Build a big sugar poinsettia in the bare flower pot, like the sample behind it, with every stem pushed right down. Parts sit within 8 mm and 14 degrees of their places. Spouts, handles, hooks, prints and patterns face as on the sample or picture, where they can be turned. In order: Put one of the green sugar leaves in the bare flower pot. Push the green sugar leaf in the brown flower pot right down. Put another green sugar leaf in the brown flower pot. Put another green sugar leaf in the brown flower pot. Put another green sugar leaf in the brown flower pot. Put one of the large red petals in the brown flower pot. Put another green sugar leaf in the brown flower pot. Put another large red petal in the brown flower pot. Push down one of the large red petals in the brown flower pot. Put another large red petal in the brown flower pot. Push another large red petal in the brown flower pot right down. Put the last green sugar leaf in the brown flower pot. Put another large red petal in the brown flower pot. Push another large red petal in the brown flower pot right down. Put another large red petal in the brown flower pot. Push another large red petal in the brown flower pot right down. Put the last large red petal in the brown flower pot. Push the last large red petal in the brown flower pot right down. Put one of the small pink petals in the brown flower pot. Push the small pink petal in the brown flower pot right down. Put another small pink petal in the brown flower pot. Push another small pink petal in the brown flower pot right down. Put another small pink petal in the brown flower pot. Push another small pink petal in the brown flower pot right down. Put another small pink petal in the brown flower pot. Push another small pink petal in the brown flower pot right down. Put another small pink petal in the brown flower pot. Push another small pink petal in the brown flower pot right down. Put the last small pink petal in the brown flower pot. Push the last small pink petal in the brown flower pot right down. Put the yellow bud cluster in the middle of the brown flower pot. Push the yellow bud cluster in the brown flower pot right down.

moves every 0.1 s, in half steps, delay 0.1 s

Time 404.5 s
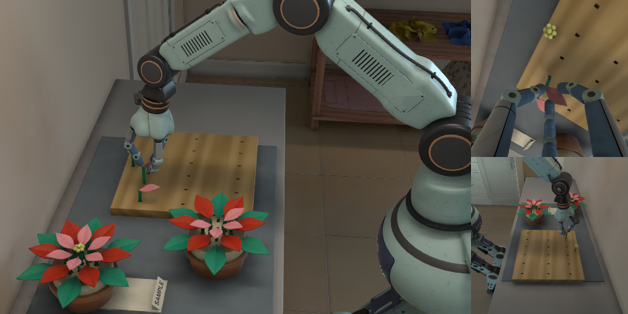C536 R456716547484599500599516497024t500484648i519512647m482511647e535609522

R529426468500470500500
R549424448500450500500
R562440435500436500500
R565458428500430500500
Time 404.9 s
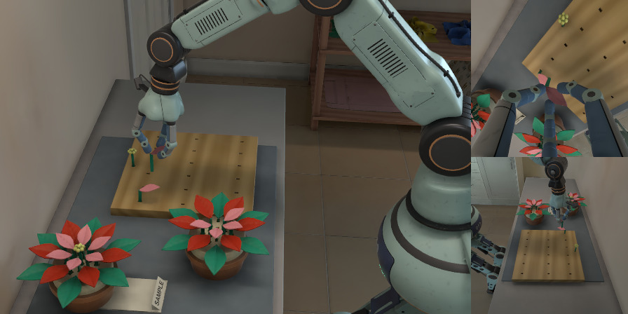C536 R464701539484599496596517524024t500484648i519512647m482511647e544598518

R565466426500428500500
R566468424498428499500
R566472424499426497500
R564478423499426497500
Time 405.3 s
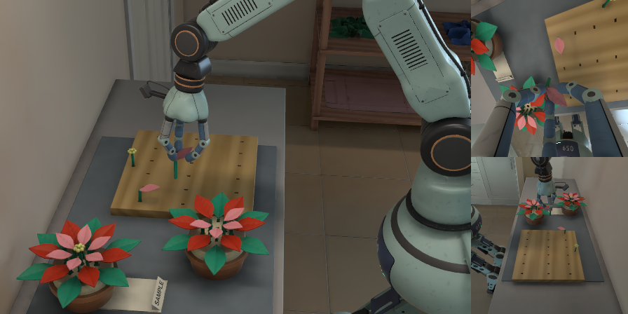C536 R478694522487598488570517570024t500484648i519512647m482511647e556587512

R563490421499426497500
R560506424498428499500
R552530432498438499500
R544546444498448499500
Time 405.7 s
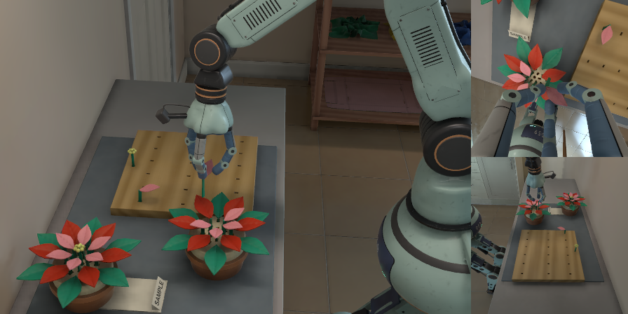C536 R492693506495599484524517596024t500484648i519512647m482511647e565582506

R527548465499466497500
R512540483500484500500
R505524493500494500500
hold
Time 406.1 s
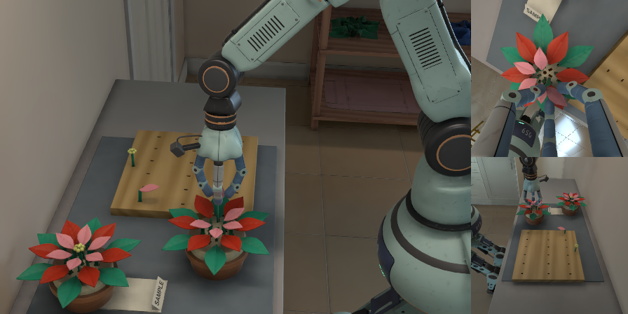C536 R498702500499599483503517598024t500484648i519512647m482511647e563583505

hold
hold
R499510502
R497518501500498500500
R498518499
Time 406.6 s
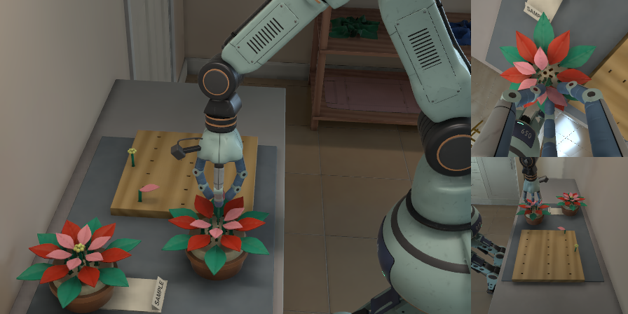C536 R498703499499599483502517598024t500484648i519512647m482511647e562583505

R500512500499498502500
R502506501499496502500
R502504501502496501500
R501504496513496500500
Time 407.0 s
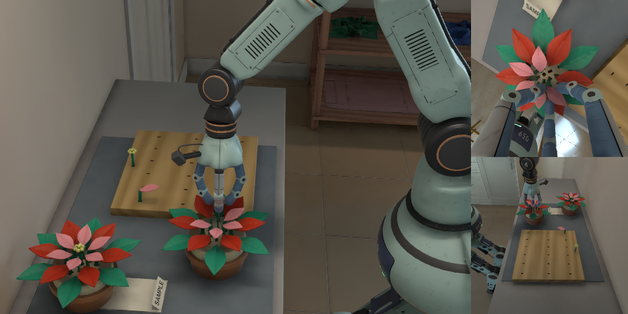C536 R498706499499598482500518598024t500484648i519512647m482511647e560584505

R500504494523496502500
R499502496516496502500
R501502498506498500500
hold
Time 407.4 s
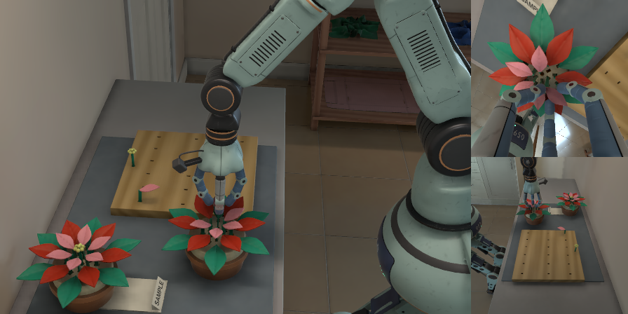C536 R498707499499600493497507600024t500484648i519512647m482511647e560584503

R500500500
R500500500t500503500i499498500m500499500
Ri498497500
Rt500504500
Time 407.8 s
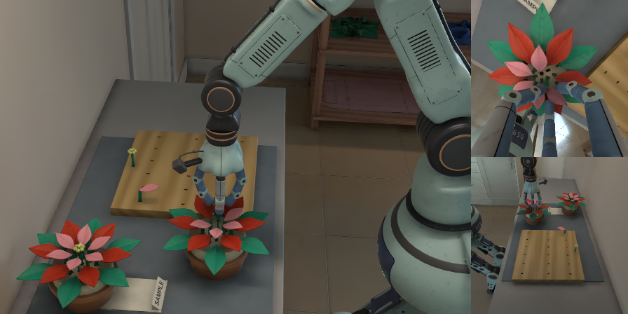C536 R498707499499600494497506600023t500486648i519511647m481510647e560584502

Rt500504499
Ri497499499m502501499
Rt500504498i497501499m503501499
hold
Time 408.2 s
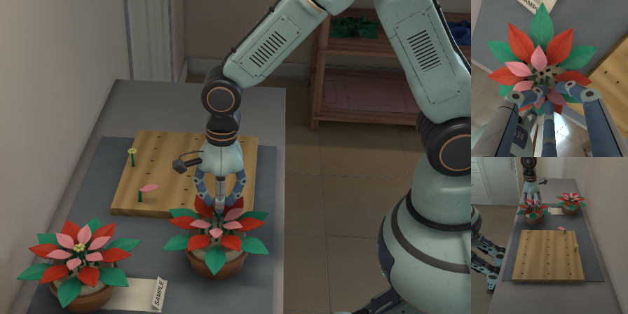C536 R498707499499600494497506600021t500488647i519510647m481511647e560584502

hold
Rt500499500i499500499m501499499
Rm502498500
Rm503498500
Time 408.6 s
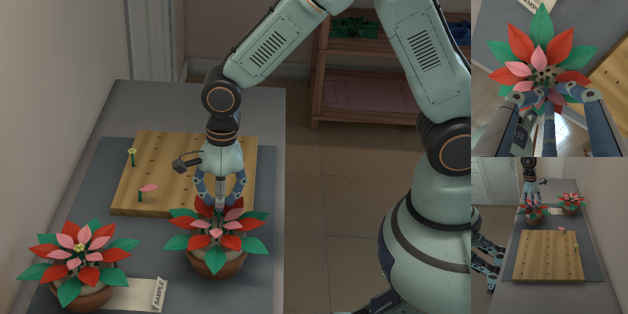C536 R498707499499600494497506600020t500491646i519510647m481511647e560584502

Rm503499500
Ri497500499m504500499
hold
R498502499505496498500
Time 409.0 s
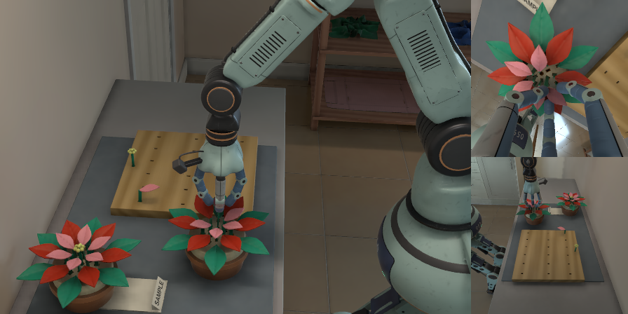C536 R498707499499600494497506600020t500490646i519511647m481510647e560584502

R497504497513494494500
R496506494517496495500
R498508495516498497500t500501501i498499500m500500499
R499510496511500500500t500501501
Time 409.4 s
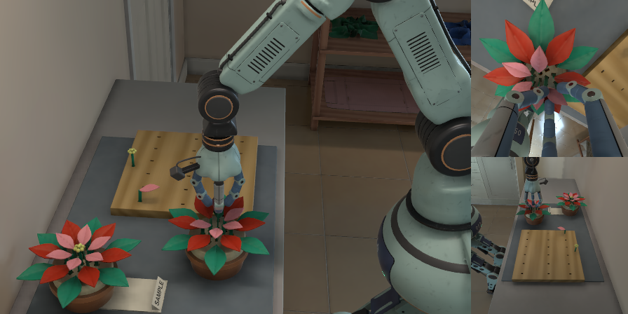C536 R498707499501600503494497600019t500491646i519511647m482511647e559585501

R501510498506500500500
R500508500504500499500i497498499
Rt500496502i497499499m501500500
Ri496499498
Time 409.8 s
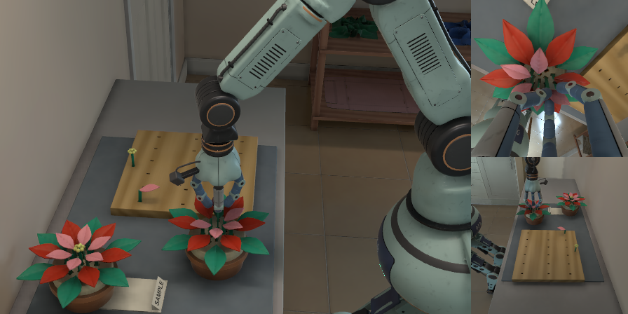C536 R497708498501600507494493600015t500496644i519510647m481510646e558585499

hold
Rt500497502i500501500
R502500501t500499501i500500501
R502494501t500499500i501501501m499501500
R501490504497502501500t500497500i503502500m497502500
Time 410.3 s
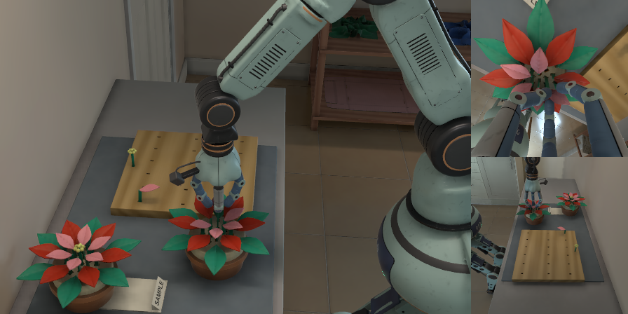C536 R498708498502600508494492600016t500495645i519510647m481511646e558585499

R499490508494502500500t500495500i504503500m495503500
R500494517489504500500t500485501i505503499
R502498524482508502500t500485502i501501500m499500500
R503500527478510501500i498499499m502499500
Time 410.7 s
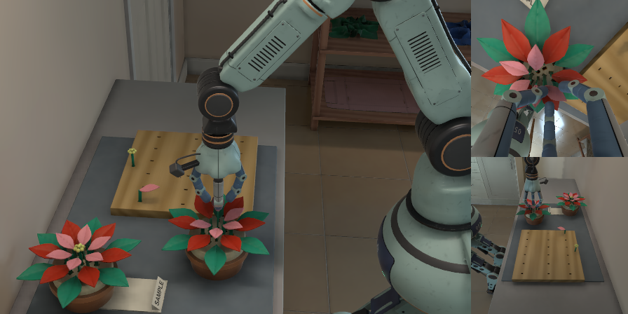C536 R498706501501600501497499600029t500485645i523513647m477513646e559584501

R503502527478508501500t500494501
R501504522485506501500i498499500
R501504515489506500500
R501502509
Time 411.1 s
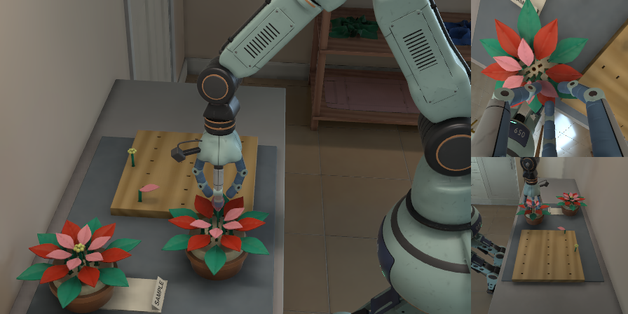C536 R498707505500599487502513599032t500477646i521512646m479512646e559584505

R501500504497500501500
hold
hold
R500500494504500499500t500504500i497498500m504498500
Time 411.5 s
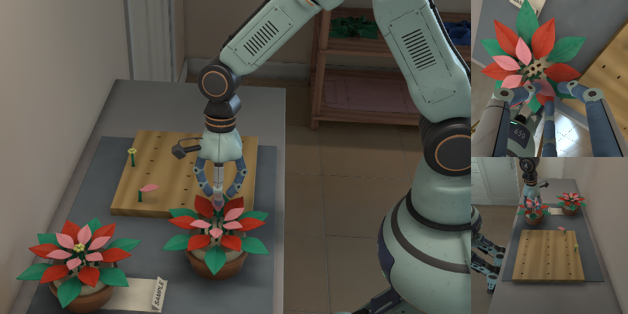C536 R498707506500599485503515599032t500476646i520512647m479512646e559585507

R500500489509498499500t500505498i493496497m507496497
R499502491507498498500t500503500i497498500m503498500
R498504495t500506498i492495497m507496497
R499506496t500498501i502501501m498501501
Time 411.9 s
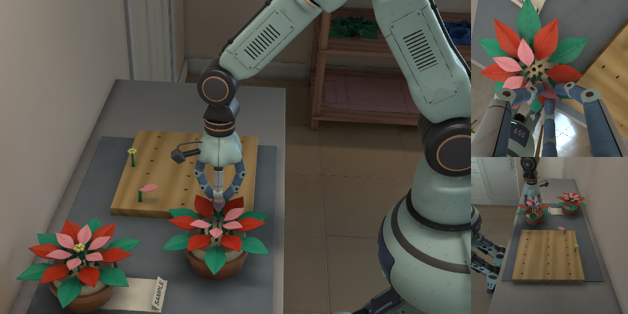C536 R498707505501599490502510599022t500481646i516509646m484509645e559584505

R500504494t500505498i493496497m506496497
R500504494t500498502i503502502m497502502
R500506494502500501500t500498502
R501504492508500501500t500497502i504502502
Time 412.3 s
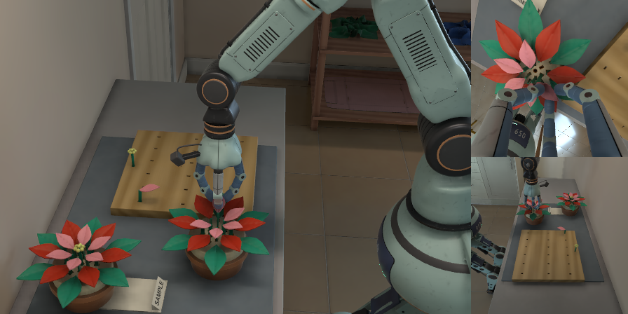C536 R498707503501599490502510599020t500482646i515509646m484509646e559585505

R499504491513500500500i502501500
R498506493511500500500t500497501i500500499
R499506497
R501506496506500500500m501499500
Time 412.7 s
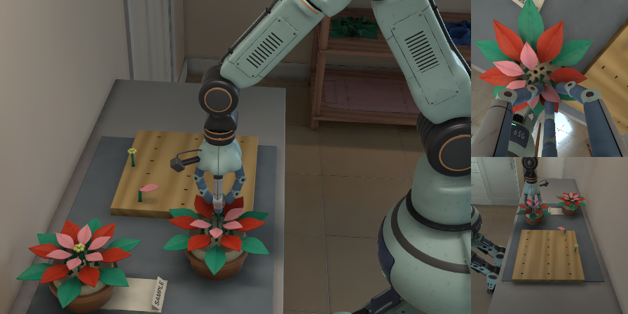C536 R498708502500600496502504600025t500480647i518510647m482510647e559585503

R500506494511500500500t500499500
hold
R501506498
R501508504496500501500
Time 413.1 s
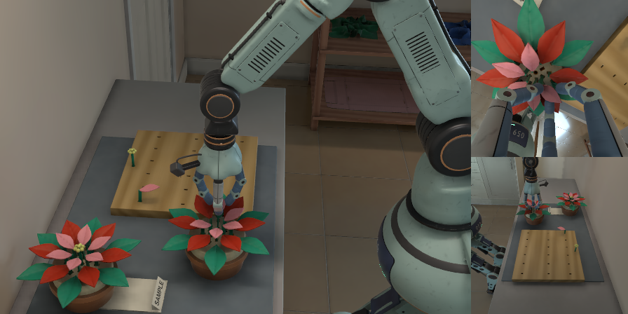C536 R498709501500600501502499600024t500480646i518510646m483510647e559585502

R501508509491500501500
R500508506t500499501
R499510502
R499510497507500498500
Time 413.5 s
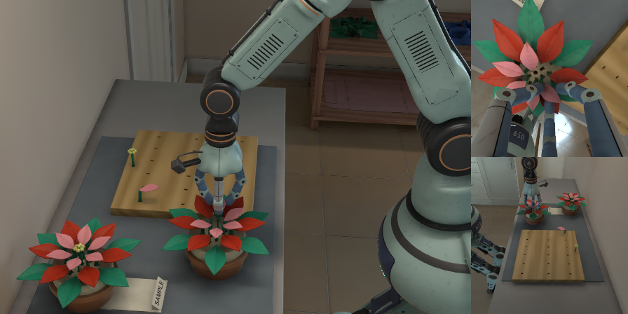C536 R498709502500600496502504600024t500480646i517510646m483510647e559585503

R499508496511500498500t500499502
R499510496
R500510500502500501500m500500499
Rt500497502i499499500
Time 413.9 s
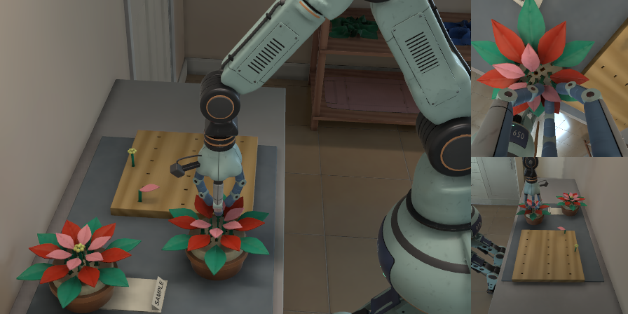C536 R498709501500600501502499600024t500482646i518510646m483510647e558585502

R501510504
hold
Rt500497501
hold
R502512507496502499500
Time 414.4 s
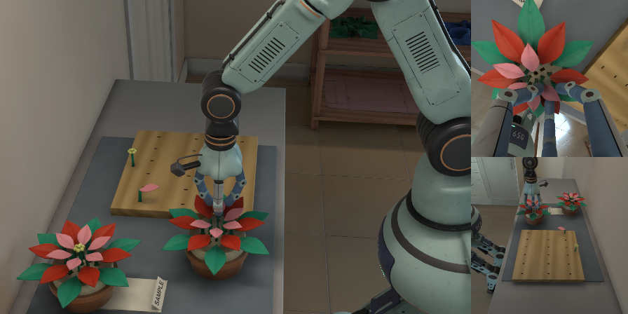C536 R498709501500600500502500600024t500481647i517510647m483510646e558585502

R502514513490502498500
R500516511
hold
R501514496509500499500t500498502
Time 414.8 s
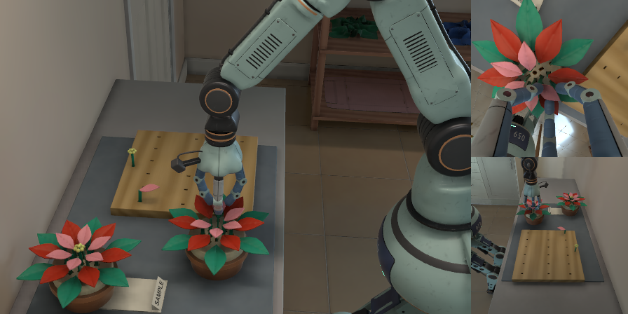C536 R498710503500600494503506600024t500480646i517510647m483510646e558585504

R500512494513500498500
R499514496
R500516500
R501516504496500499500t500495503
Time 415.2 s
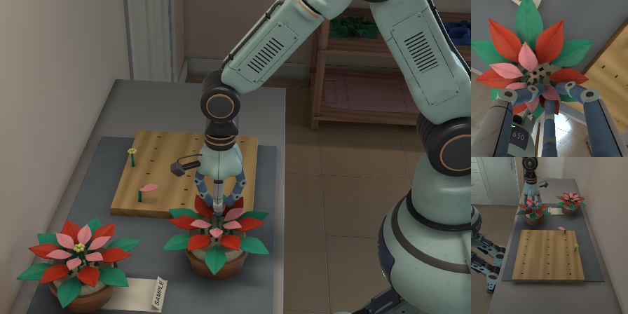C536 R498710502500600499503501600023t500482646i518510647m482510646e558585502

R501518509492500499500t500494503
R502518507m501499501
R501518503
R501518496509500499500t500493503
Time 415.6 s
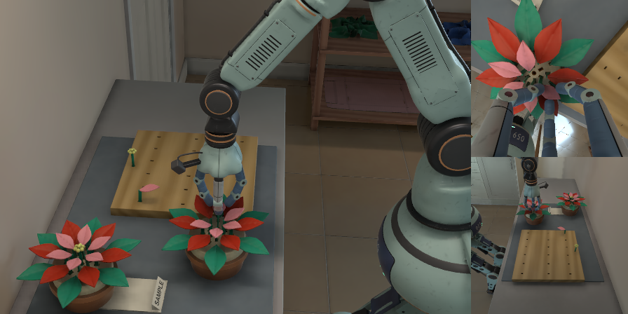C536 R498710503500600494503506600024t500482646i518510647m482510647e558585504

R500516494513500498500
R500516494t500492503m502499499
R499518497i498499500
R501520503496500499500t500490504
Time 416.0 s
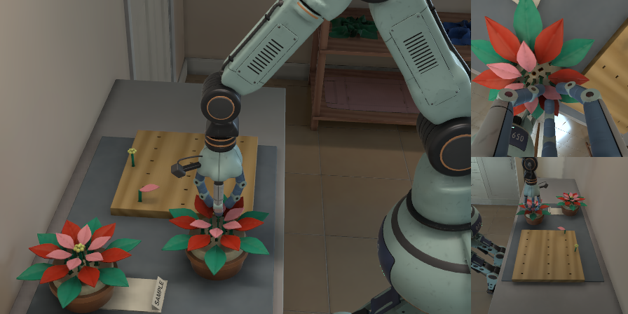C536 R498711502500600499503501600023t500483645i518510647m482510648e557586502

R500520506492500499500
Rt500490504i498499499m502499498
R500518500504500499500t500489504
hold
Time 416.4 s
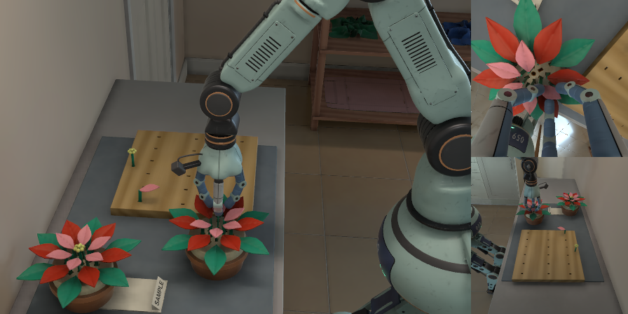C536 R498711503499600495503505600023t500482645i518510647m483510647e557586504

Rt500489505
Rt500489505
hold
R501516498i498500499
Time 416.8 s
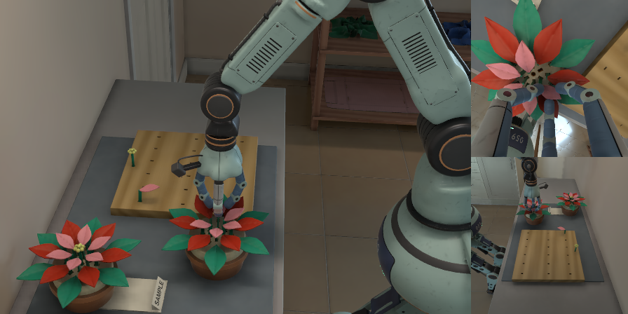C536 R498711503499600496502504600023t500481646i517509647m483510646e557586503

R500514494510500497500t500489504m502500500
R501512492514502497500t500490504
R501510492511502498500
Rt500494502
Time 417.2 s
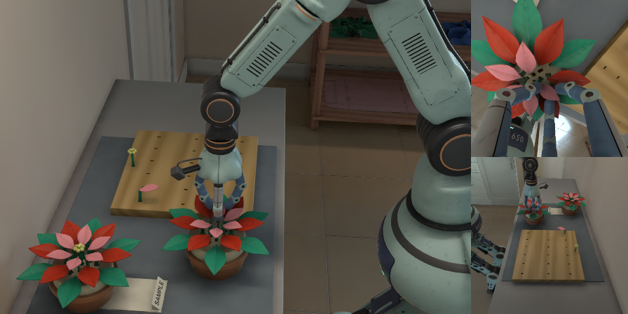C536 R498712502500600501503499600025t500477648i516510646m483510646e557586502

R502510501500500500500i500500501m501499500
R501512504496498501500t500494502
R501510504496498499500t500496502
Rt500497502m500499500
